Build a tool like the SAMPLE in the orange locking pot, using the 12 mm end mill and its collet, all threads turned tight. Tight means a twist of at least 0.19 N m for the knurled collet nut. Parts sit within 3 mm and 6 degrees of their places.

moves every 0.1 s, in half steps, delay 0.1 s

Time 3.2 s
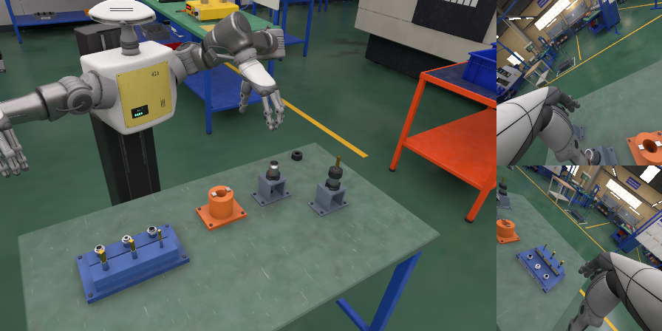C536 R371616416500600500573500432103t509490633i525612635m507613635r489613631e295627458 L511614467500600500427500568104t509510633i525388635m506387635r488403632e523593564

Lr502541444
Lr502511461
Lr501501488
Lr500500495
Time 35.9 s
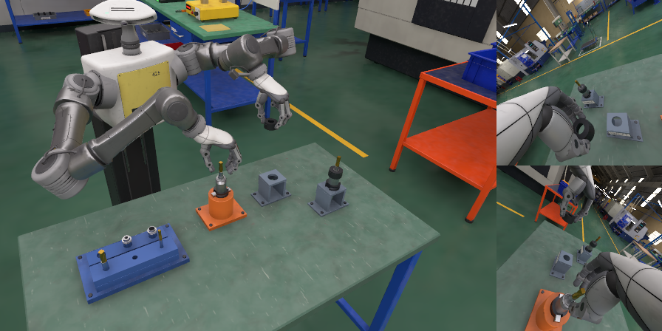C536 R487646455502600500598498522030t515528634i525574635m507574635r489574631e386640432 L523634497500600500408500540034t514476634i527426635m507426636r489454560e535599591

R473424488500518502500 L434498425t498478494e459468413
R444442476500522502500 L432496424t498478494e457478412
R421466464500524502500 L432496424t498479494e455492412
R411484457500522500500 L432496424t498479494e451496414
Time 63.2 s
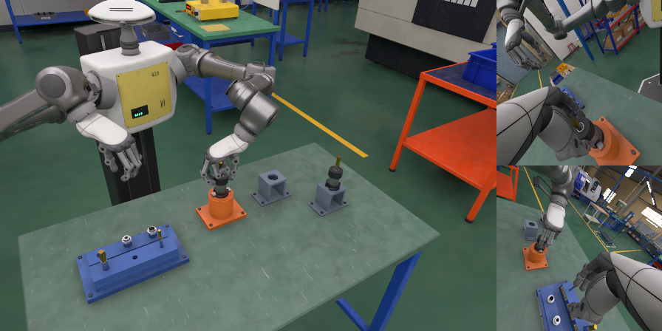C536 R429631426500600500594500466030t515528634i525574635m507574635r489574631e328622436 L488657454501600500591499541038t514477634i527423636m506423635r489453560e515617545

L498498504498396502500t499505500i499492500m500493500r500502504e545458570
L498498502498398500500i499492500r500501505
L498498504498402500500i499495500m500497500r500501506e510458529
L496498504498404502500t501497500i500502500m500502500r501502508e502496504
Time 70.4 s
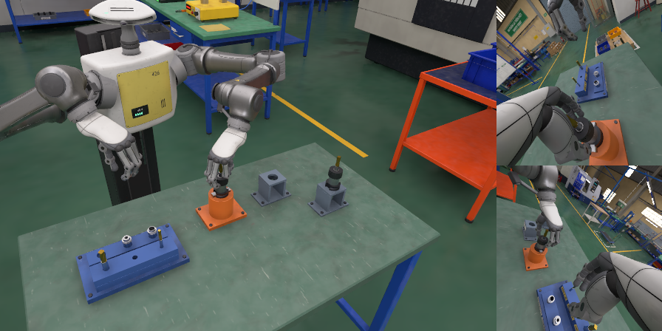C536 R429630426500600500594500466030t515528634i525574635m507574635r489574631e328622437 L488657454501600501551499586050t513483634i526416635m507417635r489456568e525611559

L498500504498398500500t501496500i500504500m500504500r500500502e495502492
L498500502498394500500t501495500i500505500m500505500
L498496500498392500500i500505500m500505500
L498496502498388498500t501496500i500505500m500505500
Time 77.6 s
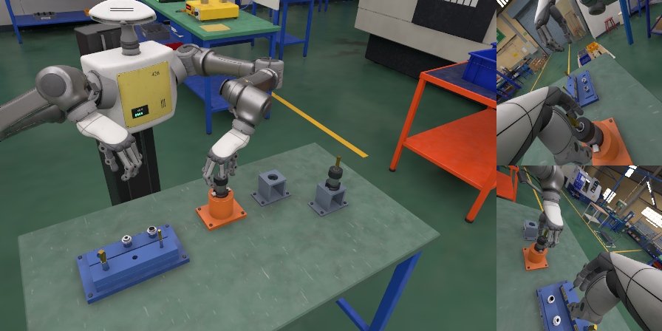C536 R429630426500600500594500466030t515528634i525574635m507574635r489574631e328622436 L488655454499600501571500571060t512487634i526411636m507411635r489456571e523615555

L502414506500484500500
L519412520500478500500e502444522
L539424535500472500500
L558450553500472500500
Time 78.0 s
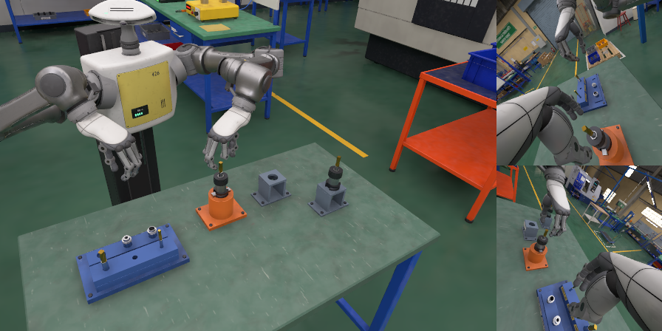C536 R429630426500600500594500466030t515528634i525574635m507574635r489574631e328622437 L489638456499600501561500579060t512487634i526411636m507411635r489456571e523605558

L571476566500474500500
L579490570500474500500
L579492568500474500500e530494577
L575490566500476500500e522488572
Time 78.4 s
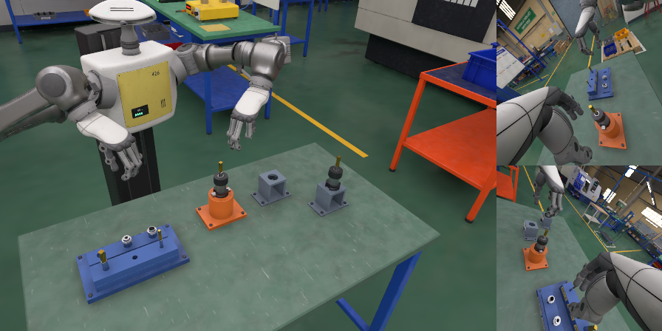C536 R429630426500600500594500466030t515528634i525574635m507574635r489574631e328622436 L502632467499600500545500589060t512487634i526411636m507411635r489456571e531601575

L569490564502478500500
L562492557502480500500
L551494546500484500500
L537496535500488500500
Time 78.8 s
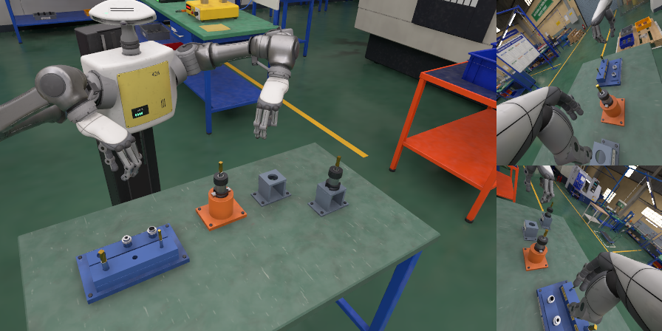C536 R429630426500600500594500466030t515528634i525574635m507574635r489574631e328623437 L518630480499600500528500596060t512487634i526411636m507411635r489456571e535599591

L524496524500492498500
L513498513
L504498506502498500500
hold
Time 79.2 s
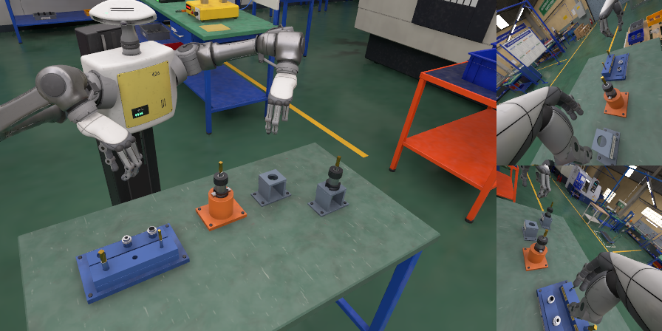C536 R429630426500600500594500466030t515528634i525574635m507574635r489574631e328623437 L526629487500600500520500598060t512487634i526411636m507411635r489456571e537599597

L498498502500500500500
hold
L500498504
hold
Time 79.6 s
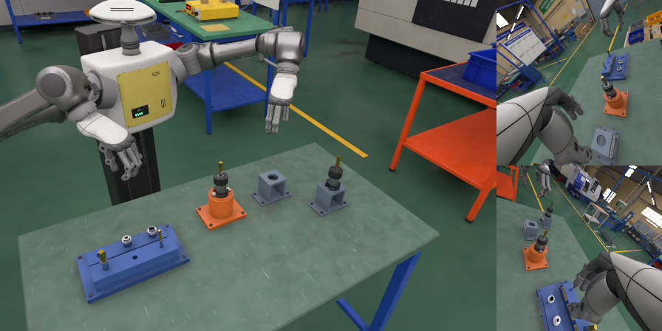C536 R429630426500600500594500466030t515528634i525574635m507574635r489574631e328623437 L526629487499600501520500598060t512487634i526411636m507411635r489456571e536599596

hold
hold
hold
hold
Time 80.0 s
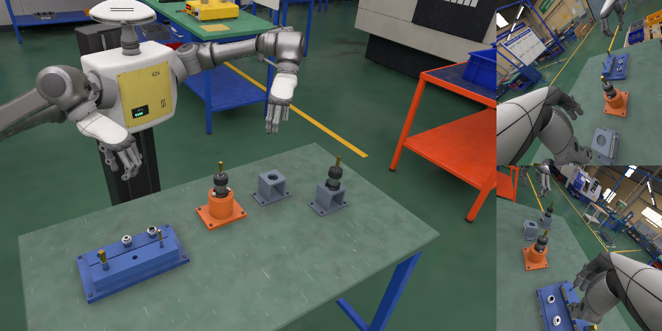C536 R429630426500600500594500466030t515528634i525574635m507574635r489574631e328623437 L526629487499600501520500598060t512487634i526411636m507411635r489456571e536599597

done
